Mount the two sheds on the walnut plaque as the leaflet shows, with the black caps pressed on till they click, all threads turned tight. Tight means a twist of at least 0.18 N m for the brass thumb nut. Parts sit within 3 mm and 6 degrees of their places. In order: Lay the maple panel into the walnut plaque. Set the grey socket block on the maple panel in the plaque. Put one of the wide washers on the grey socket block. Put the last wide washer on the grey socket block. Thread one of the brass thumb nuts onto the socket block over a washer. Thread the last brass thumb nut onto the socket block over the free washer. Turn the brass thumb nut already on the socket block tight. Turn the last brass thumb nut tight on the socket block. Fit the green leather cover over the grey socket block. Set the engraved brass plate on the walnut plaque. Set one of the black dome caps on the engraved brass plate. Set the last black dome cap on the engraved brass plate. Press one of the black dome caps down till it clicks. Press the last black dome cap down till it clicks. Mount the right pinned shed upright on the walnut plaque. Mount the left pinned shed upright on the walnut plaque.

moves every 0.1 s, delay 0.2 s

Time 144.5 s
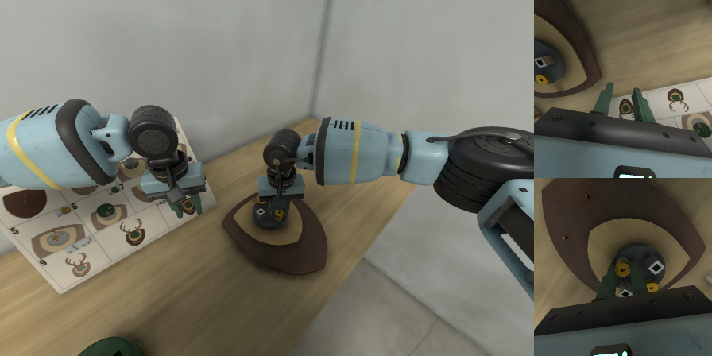C542 R506612336501600500400501491024e574544303 L451596323500600500403500477033e383541286 E500542

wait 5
R499502500
hold
R499502499e499497500
hold
R500502498
hold
R501501500
hold
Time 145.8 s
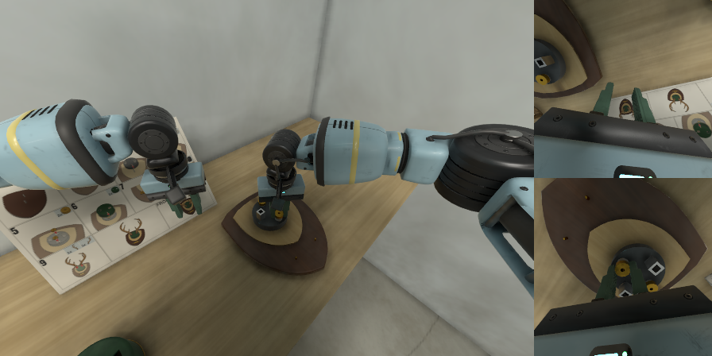C542 R506613335500600500400500491024e574543302 L451596323500600500403500477033e383541286 E500542

R501500501
R501500502
R500500502500500499500
R500500501
hold
hold
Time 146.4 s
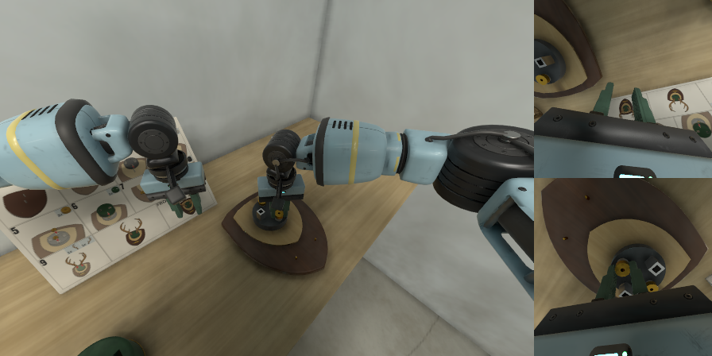C542 R506613336501600500400501491024e573544303 L451596323500600500403500477033e383541286 E500542

hold
R500501502
hold
R499501501
R499501500
hold
R500500499
R501500499
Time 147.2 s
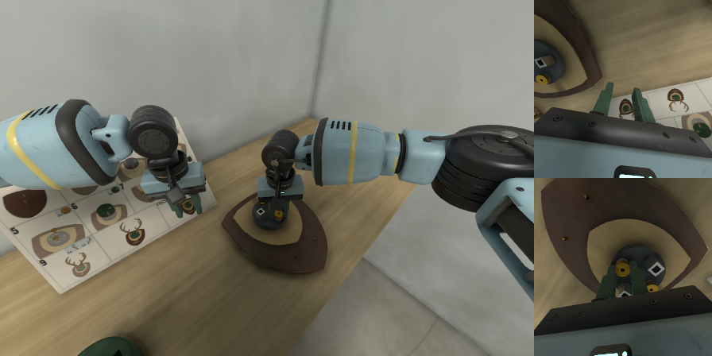C542 R506613336501600500400501491024e573544303 L451596323500600500403500477033e383541286 E500542

hold
R501500500
R501500500
R501500501
hold
R500500502
R500500501
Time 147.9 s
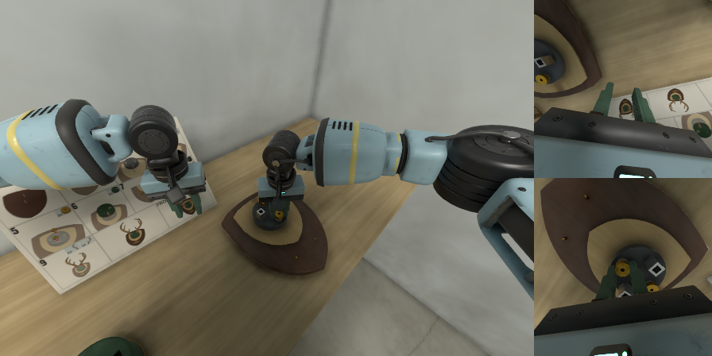C542 R506613336501600500400501491024e574544303 L451596323500600500403500477033e383541286 E500542

hold
R500500500
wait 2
R501500500500513500506
R501500500500528500500
R502500500500543500500
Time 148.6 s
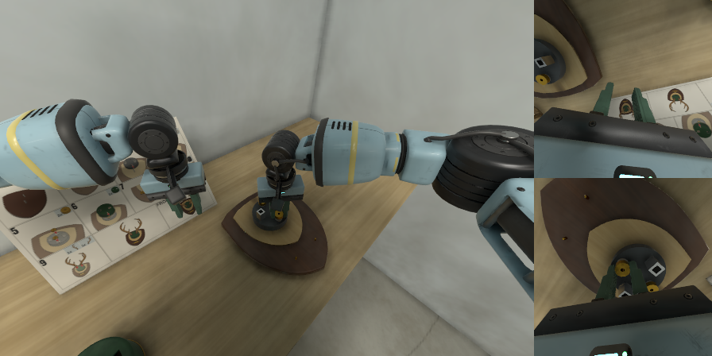C542 R506613336501600500400501504024e573544303 L451596323500600500403500477033e383541286 E500542

R502500500500553500500
R502500499500558500500
R502500499501559500500e501494500
R502500499501559499500
R501500499500559499500
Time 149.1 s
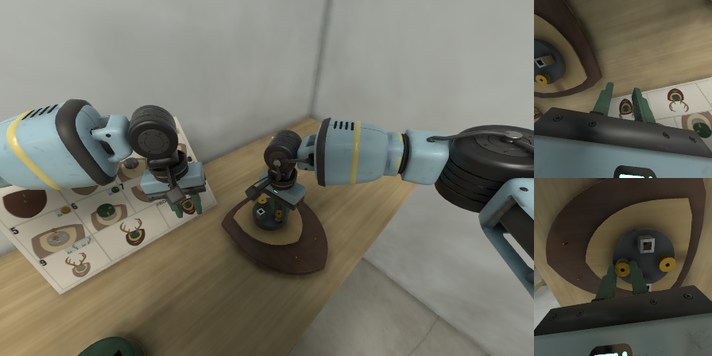C542 R507613335500600500440500580024e574543302 L451596323500600500403500477033e383541286 E500542

R501500499500559500500
R501500499500559500500
R501500498500559500500e499495500
R500500498500559499500
R500500499500560499500
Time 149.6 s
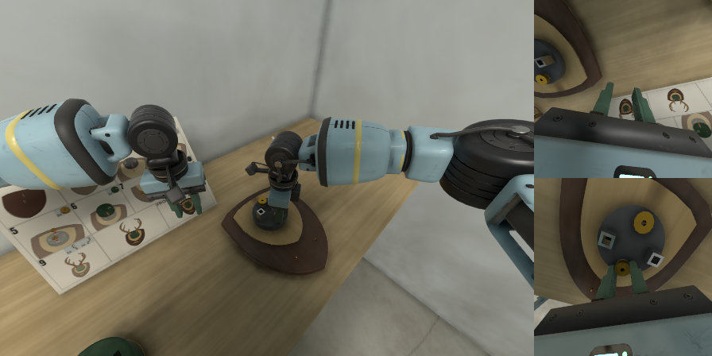C542 R507613335500600500543500590024e575541302 L451596323500600500403500477033e383541285 E500542

R500500499500559500500
R500500499501559500500e498493500
R499500499500559499500 Le501496500
R499500500500559499500
R499500500500559500500
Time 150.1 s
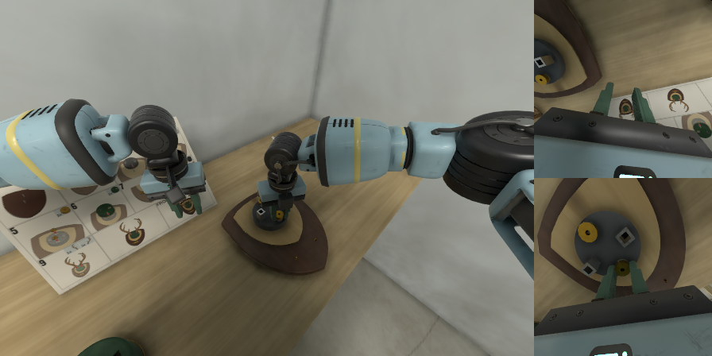C542 R506613334500600501600500503024e573538302 L451596323500600500403500477033e383540285 E500542

R499500500500560500500
R499500501500559499500
R500500501500559499500
R500500501500557500500e495493500
R500500501500549500500
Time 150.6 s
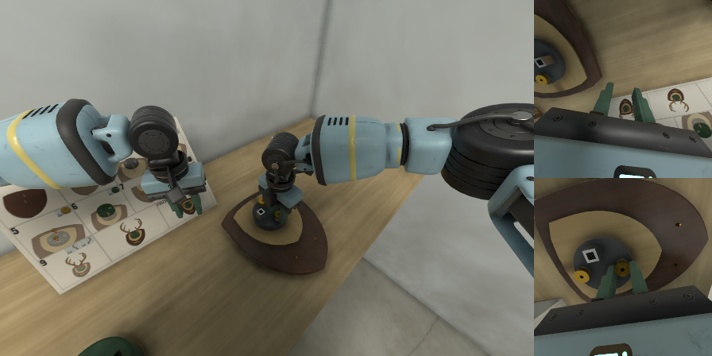C542 R506614335501600500549500413024e571536302 L451596323500600500403500477033e383540286 E500542

R500500501500536500500
R500500501500520500500
hold
hold
R501500500500488500510
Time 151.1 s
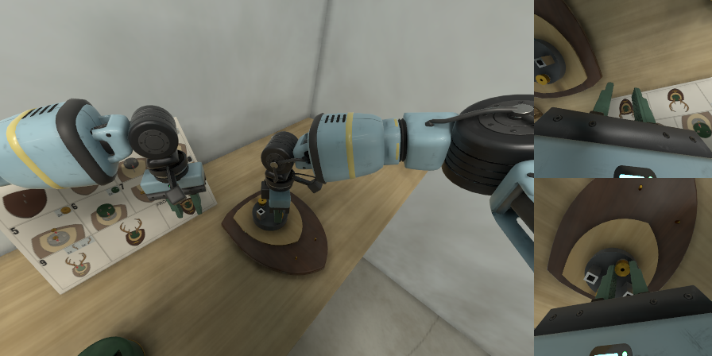C542 R506614335501600500496500400024e570534302 L451596323500600500403500477033e383540286 E500542

R501500499500473500508
R500500499500458500500
R499500498500449500500
R500500498500444500500
R501500499500443500500
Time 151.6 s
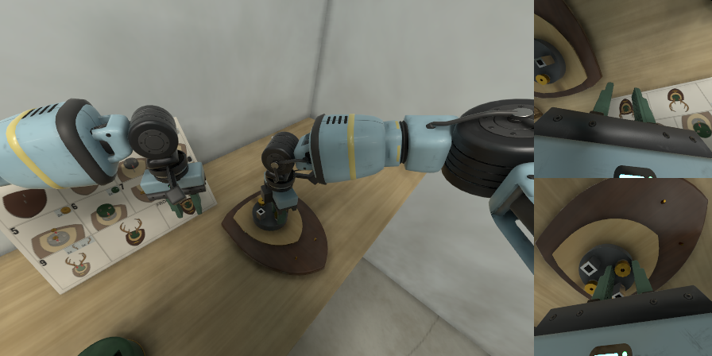C542 R506614335501600500550500413032e571536302 L451596323500600500403500477033e383540286 E500542

R501500499500443500500e503502500
R502500499500443500500
R501500500500443500500
R501500500499443500500
R502500500499443500500
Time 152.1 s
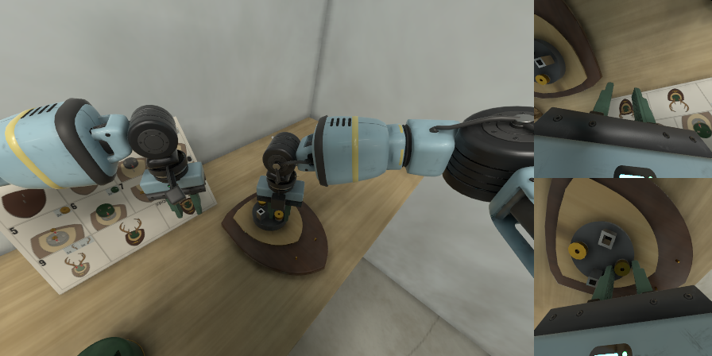C542 R506613334500600501600500500032e573538302 L451596323500600500403500477033e383540285 E500542

R502500501500443500500e502502500
R501500501500443501500
R500500501500443500500
R501500501500443500500
R500500501500443500500
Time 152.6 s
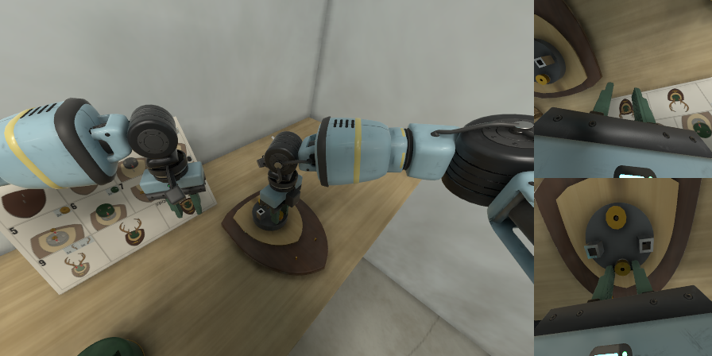C542 R507613334500600500549500587032e574541302 L451596323500600500403500477033e383540285 E500542

R500500502499443500500e499501500
R500501502499443500500
R500500502500443500500
R500500501500443500500
R499500501500443500500
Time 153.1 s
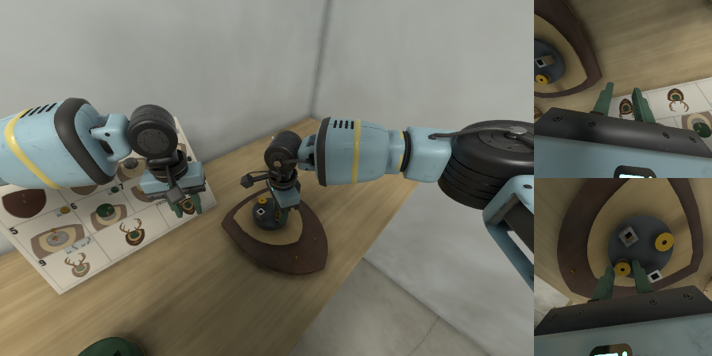C542 R507614335501600500449501586032e574542302 L451596323500600500403500477033e383540285 E500542

R498500501500443500500e498501500
R498500501499444500500
R499500500499443500500
R499501499500443500500
R499500500500445500500
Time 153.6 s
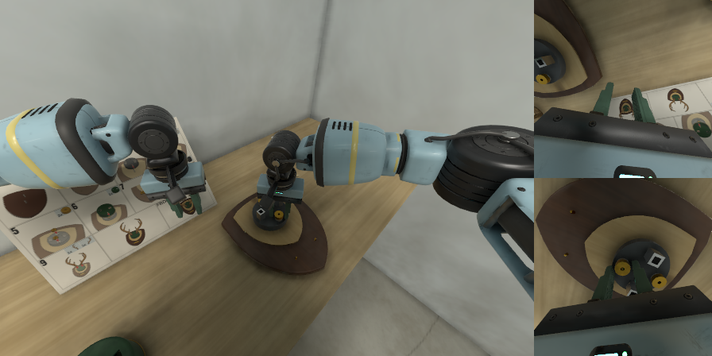C542 R507614336501600500400501498032e574544303 L451596323500600500403500477033e383540286 E500542

R498499500500454500500e499498500
R498500500500465500500
R499500500500481500500
R500500499500493500500
hold
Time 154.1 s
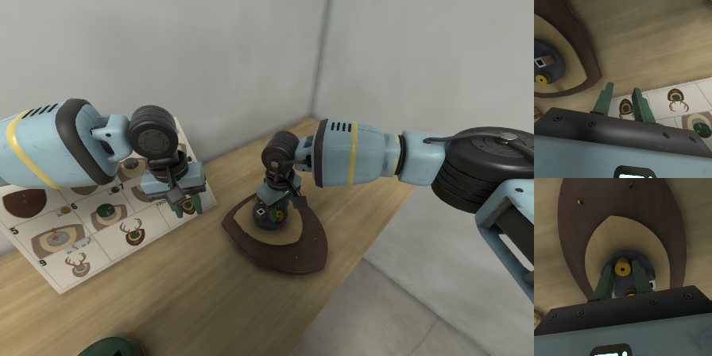C542 R506614336501600500427501432032e573545303 L451596323500600500403500477033e383540286 E500542

R500500500
R500500501500502500488
R500500501500513500500
R501500500500527500500
R501500500500541500500
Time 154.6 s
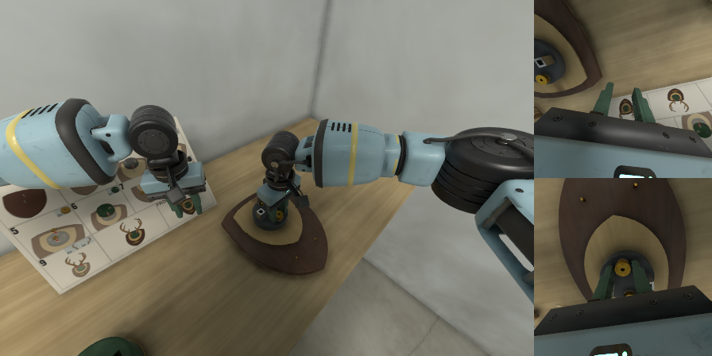C542 R506614336501600501423501437024e573544303 L451596323500600500403500477033e383540286 E500542

R501500500500551500500
R501500500500556500495
R501500500500557500500e500496500
R501500499500557500500
R501500499500557500500
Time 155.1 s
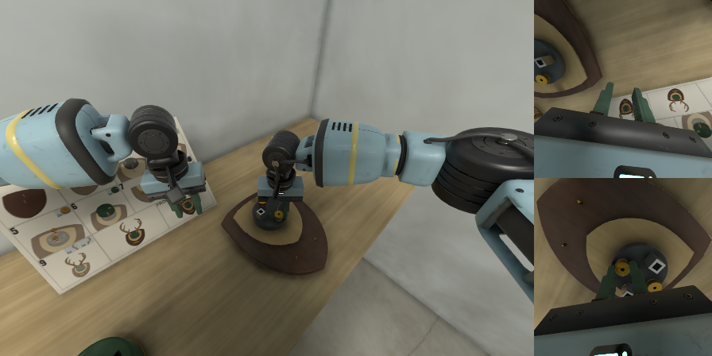C542 R507614336501600500403501522024e573544303 L451596323500600500403500477033e383540285 E500542

R501500499500557500500
R500500499500557500500
R500500499500557500500e499495500
R500500499501557500500
R500500499501557500500
